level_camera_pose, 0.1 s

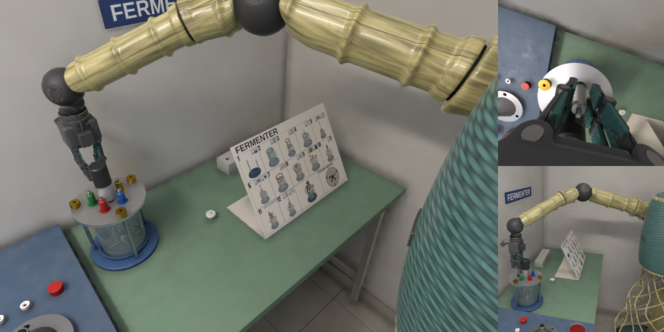R -428 525 712, 0 100 0, 75 0 66, 25. Base. Camera 784, -1 59 80, 100 2 0
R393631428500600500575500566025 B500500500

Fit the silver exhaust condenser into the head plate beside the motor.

R393632428500600500575500566000
